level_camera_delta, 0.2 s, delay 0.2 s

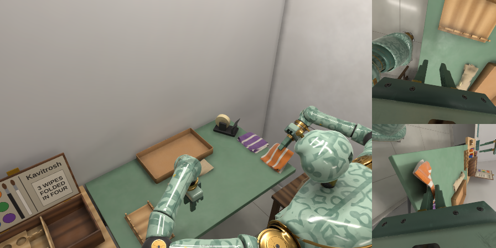R 420 1011 1024, -67 57 -47, -46 -82 -33, 7. L -21 946 671, 0 100 1, -58 -1 81, 31. Base. Camera 1087, -2 64 77, 100 4 0

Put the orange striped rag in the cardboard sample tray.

R478465492503499495499 L500500500500500500500 B500500500
